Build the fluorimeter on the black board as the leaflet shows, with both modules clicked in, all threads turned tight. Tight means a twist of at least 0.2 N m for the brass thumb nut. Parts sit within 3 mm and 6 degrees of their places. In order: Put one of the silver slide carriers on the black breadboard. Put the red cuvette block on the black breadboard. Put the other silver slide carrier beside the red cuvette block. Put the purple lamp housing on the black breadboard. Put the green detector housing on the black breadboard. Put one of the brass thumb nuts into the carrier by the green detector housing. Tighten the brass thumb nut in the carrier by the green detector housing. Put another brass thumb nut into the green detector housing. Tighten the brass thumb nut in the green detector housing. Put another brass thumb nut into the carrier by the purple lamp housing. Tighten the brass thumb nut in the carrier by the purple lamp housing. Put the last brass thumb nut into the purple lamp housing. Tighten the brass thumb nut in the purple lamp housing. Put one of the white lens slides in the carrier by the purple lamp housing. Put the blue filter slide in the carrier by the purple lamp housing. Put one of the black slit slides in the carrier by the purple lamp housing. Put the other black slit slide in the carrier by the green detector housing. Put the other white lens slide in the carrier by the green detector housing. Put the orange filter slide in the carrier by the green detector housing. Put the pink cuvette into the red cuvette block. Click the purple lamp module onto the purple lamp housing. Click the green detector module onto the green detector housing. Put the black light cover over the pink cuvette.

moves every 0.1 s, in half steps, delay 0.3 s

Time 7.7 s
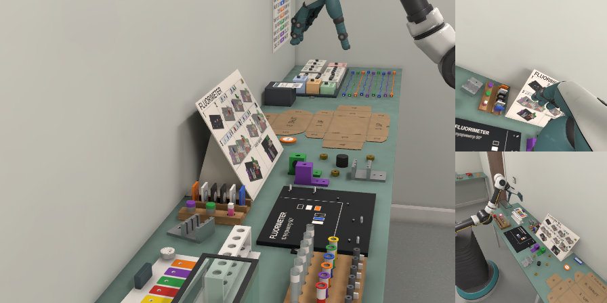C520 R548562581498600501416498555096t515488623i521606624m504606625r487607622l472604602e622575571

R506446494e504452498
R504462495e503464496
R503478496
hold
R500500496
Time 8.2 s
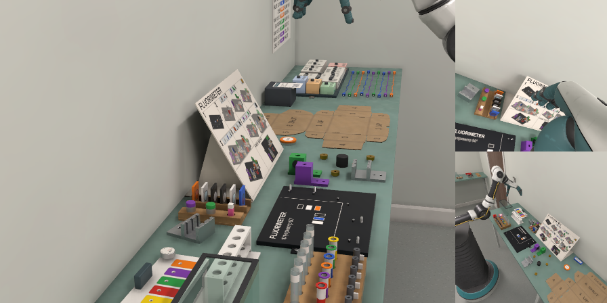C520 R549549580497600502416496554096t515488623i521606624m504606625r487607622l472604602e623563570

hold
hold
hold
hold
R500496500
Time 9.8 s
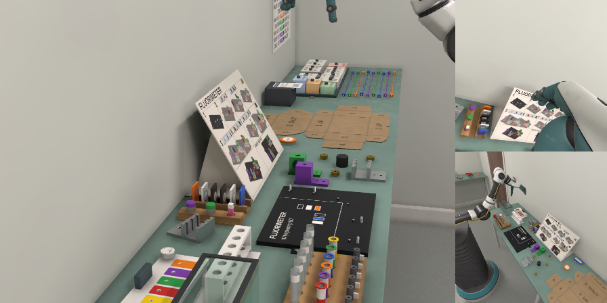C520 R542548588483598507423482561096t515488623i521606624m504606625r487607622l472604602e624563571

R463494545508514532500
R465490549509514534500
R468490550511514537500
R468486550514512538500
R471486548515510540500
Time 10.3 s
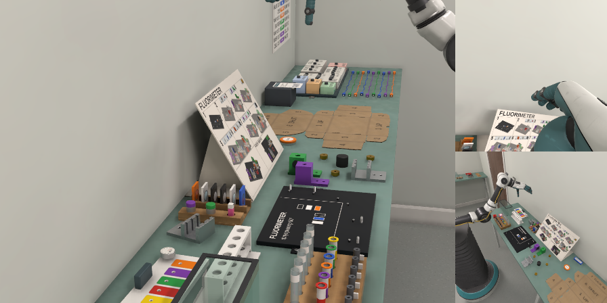C520 R532547598462591515436462567096t515488623i521606624m504606625r487607622l472604602e624568572

R472482545516510541500
R476484543517508543500
R480480538517506543500
R485480535518504545500
R489480526520500544500
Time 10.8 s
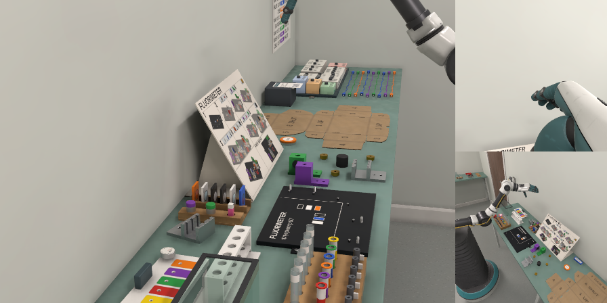C520 R524544611438573529458438566096t515488623i521606624m504606625r487607622l472604602e626576574

R493480520522498545500
R498482513524494544500
R501484506524490544500
R508488502526488543500
R515490503529488541500
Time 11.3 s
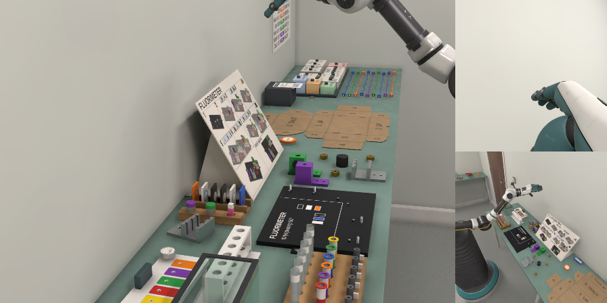C520 R520539619418543538484419556096t515488623i521606624m504606625r487607622l472604602e629584575

R522496506534486536500
R524506507539484529500
R525520509543482520500
R523534513544480510500e531526531
R522546515542478497500
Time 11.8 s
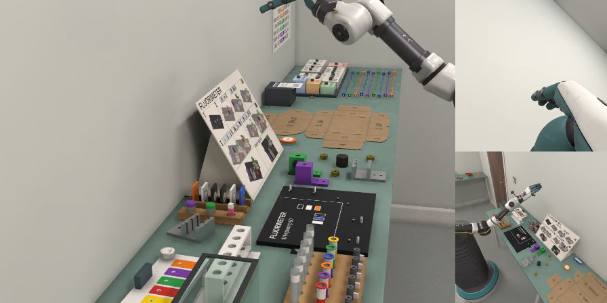C520 R522536621407506535507407535096t515488623i521606624m504606625r487607622l472604602e634594577

R518560513539476488500
R517574511536476478500
R518590515531474469500
R520604519525474459500
R523616526520476450500
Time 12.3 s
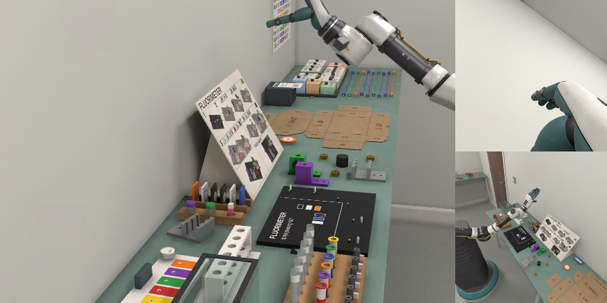C520 R527546624402495518506400504096t515488623i521606624m504606625r487607622l472604602e640600584

R531624531516480446500
R539628538511486441500
R547630545505490438500
R557626551501496436500
R567622555497502436500
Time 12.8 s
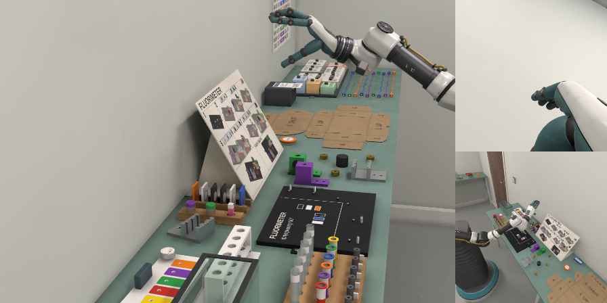C520 R532574630404528501472405484096t515488623i521606624m504606625r487607622l472604602e647604591

R576616559495508437500
R581606560493512438500
R585596558492516440500
R588584557492518443500
R589576554492522448500
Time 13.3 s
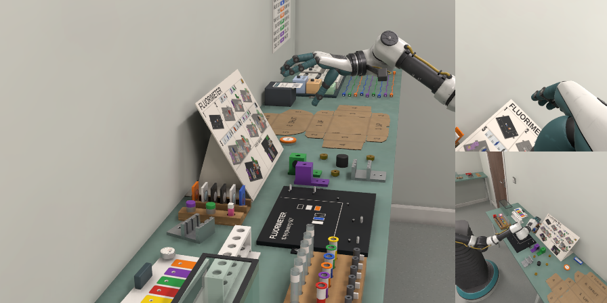C520 R548606643430571500429431485096t515488623i521606624m504606625r487607622l472604602e655608597

R590564551492524452500
R587554546492524456500
R582544542494524460500
R575536536494524464500
R570528532496524468500
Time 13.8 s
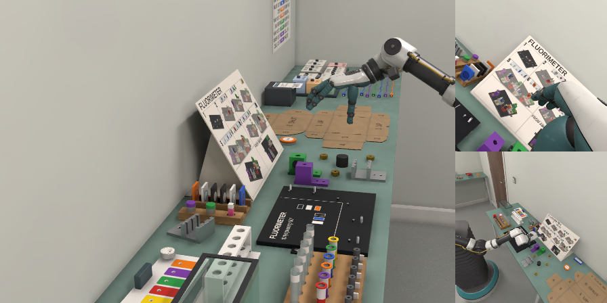C520 R570626657466594502406466503096t515488623i521606624m504606625r487607622l472604602e660609601

R560520526496520472500
R550514520497518479500
R541510516498514483500
R533506509498510488500
R521502505500506491500
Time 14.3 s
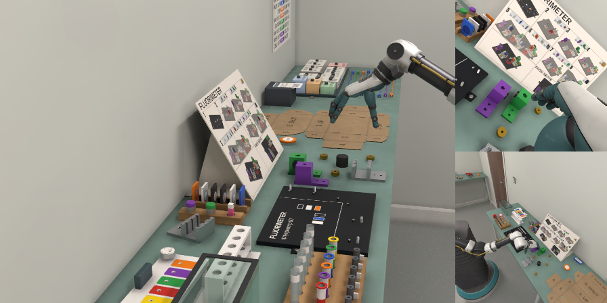C520 R587634665492600501403492521096t515488623i521606624m504606625r487607622l472604602e664610604

hold
hold
R501496497
hold
hold
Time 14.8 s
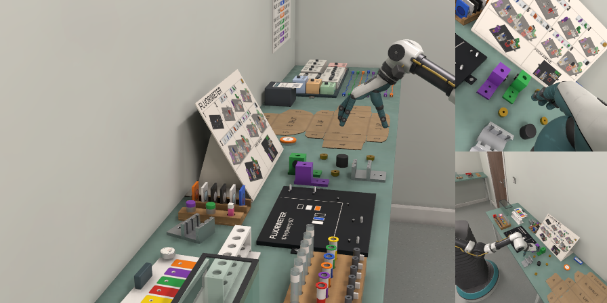C520 R593636668500600500404500528096t515488623i521606624m504606625r487607622l472604602e666610605

hold
hold
R500494496
R501492493
hold
hold
R501496497
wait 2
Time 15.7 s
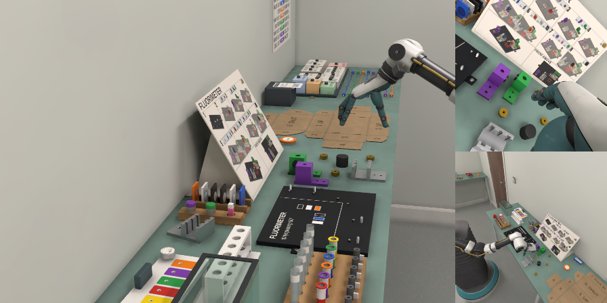C520 R593636667500600500404500528096t515488623i521606624m504606625r487607622l472604602e666610604

hold
Ri501500500m501500500r500484501l500495502
Ri502500500r500456492l502471507
Ri502500500m502500500r502439465l506443491
Rr503454448l507443463
Rl504469455
Rl501493468
Rl500500490
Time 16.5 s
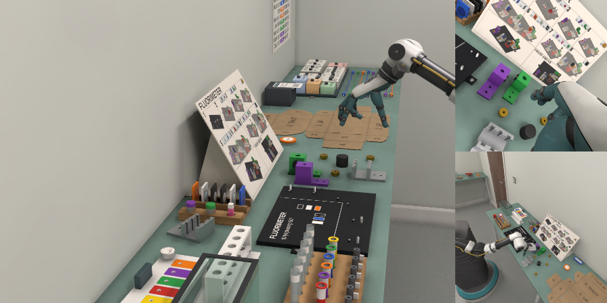C520 R593636667500600500404500528096t515488623i523606624m506606625r488549599l476556602e666610605

Rt500503501i500496501m500496500r500501495l501500495
R501512497t500512501i500485501m500488500
R502530495m500488500r500500497
R502554495t500512500i501489500m500488500
R500564496t500510500m500489500
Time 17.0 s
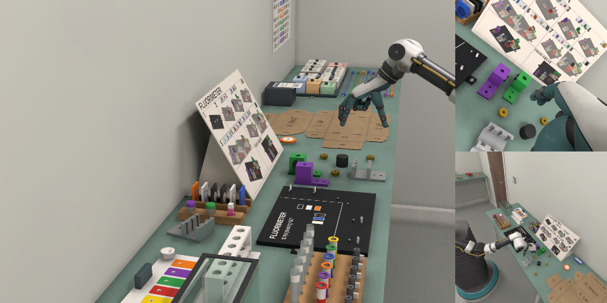C520 R593636667500600500404500528096t515490624i523602625m506604625r490540567l479539561e666610605

R501564497t500506500i500495500m500495500
R501556497t500502500i500501500m501500500
R501534497t500510500i499495500m500496500r500500499
R503516496t500502500i500498500m500498500r499500500
Rt500513499i500493500m500493499r500500499l500500499
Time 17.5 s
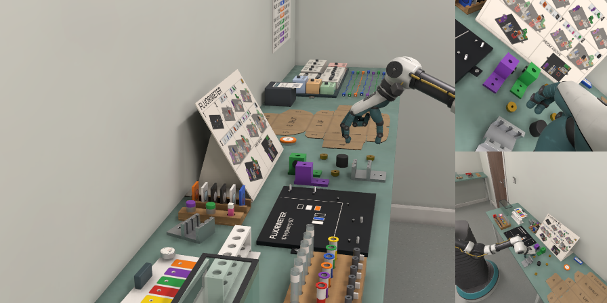C520 R593649667500600500404500528066t515506624i524587626m506587625r490540566l479539559e667613603

Rt500497500i500501500m500500499r500500501l500500501
Rm500501500l500500501
hold
R499496498
R499514498
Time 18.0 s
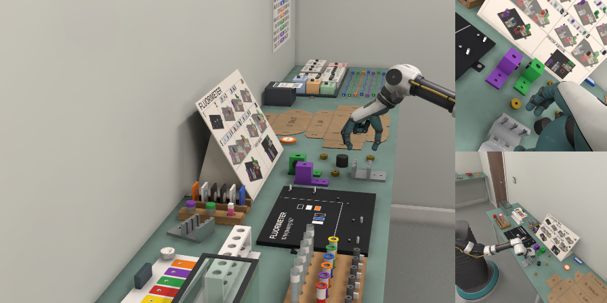C520 R593653667500600500404500528056t515513624i523584626m506584625r490540566l479539559e667614602

R501538497
R503558496498500501500
R501562497
R499554498
R498544496
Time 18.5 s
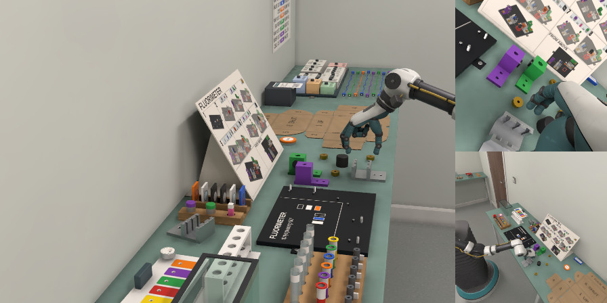C520 R593657667500600500404500528062t515509624i523585626m506585625r490540566l479539560e667614601

R501524497
hold
R503498496
hold
hold
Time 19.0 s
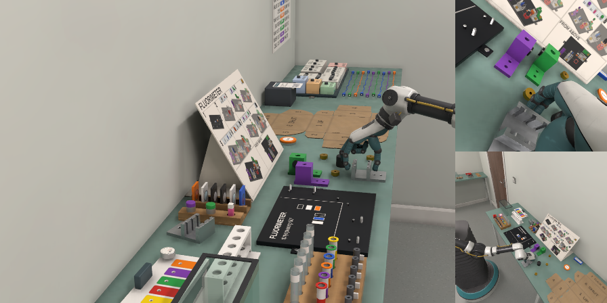C520 R593668667500600499404500528062t515509624i523585626m506585625r490540566l479539560e666614601

Rt500505500i500496500m500495500
R499498498
Rt500505500i500496500m500495500
Rt500504500i500495500m500495500
Rt500499500i500495500m500495500
Ri500495500m500495500
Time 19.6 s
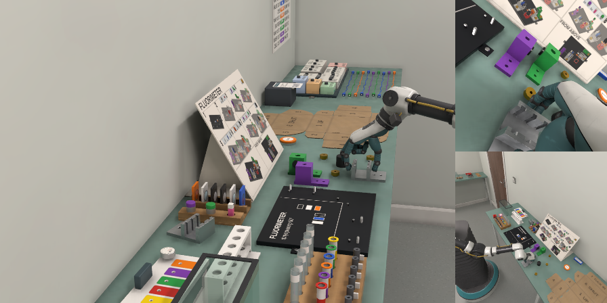C520 R593669667500600499404500528055t515512625i523582626m506582625r490540566l479539560e666614601

Rt500500499i500499500m500499500
Rt500513499i500496499m500497499r500500498l500500499
Rt501525496i499491498m500492498r500500497l501500497
Rt502531493i499486497m500487496r500500497
R501490497r500500497l501501497
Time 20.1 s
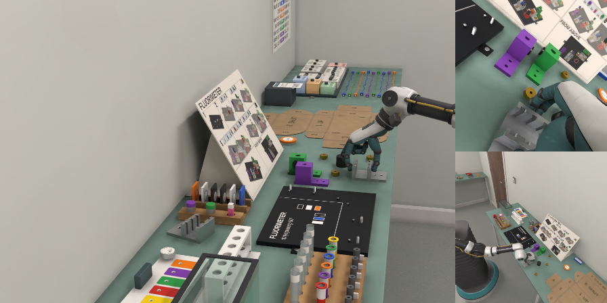C520 R593669667500600499404500528050t515511624i523577626m506577625r490540566l479539560e666614601

R502482495t502529493i499484497m499485496r500500497l501500497
R502460492502502499500r500500497l500500498
R505444484500506500500r500500497l500500498
R510438456500514500500
R519452423500522500500r500501497l500501498
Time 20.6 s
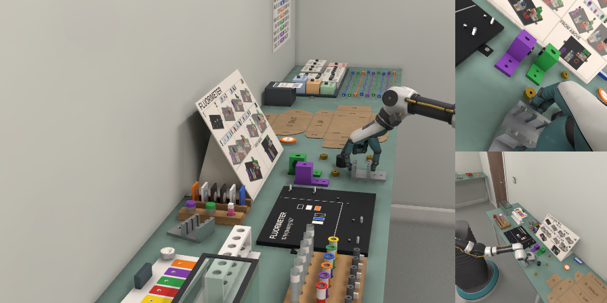C520 R593668667500600499404500528046t515516624i524577625m507577625r490540562l479539556e667615601

R524468398500528500500
R526480394500532500500
R522488403500530500500t503529493r499501499l500501499
R517492422500524500500
R509494454499514498500
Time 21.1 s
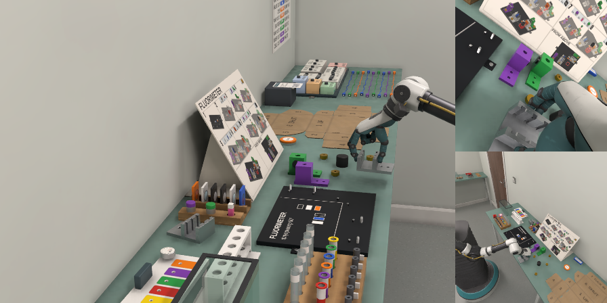C520 R596658656500600500408500539046t515515624i524577625m506577625r490540558l479540553e673625592

R505496479499506498500r500501499l500501499
hold
hold
hold
hold
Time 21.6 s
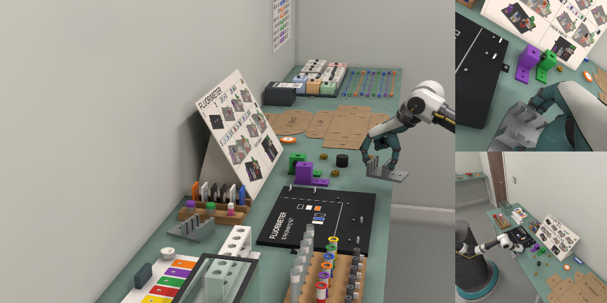C520 R599657641500600500416500554046t516515624i524577625m506577625r490541557l478541552e676632577

B500501501
B499505510
B496513527
B492522546
B490530559
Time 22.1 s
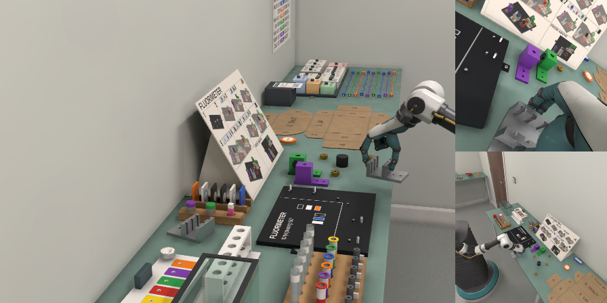C520 R599657641500600500416500554046t516515624i524577625m506577625r490542556l478542551e676632577

B489533565
B489533565
B490529557
B493521543
B496511524
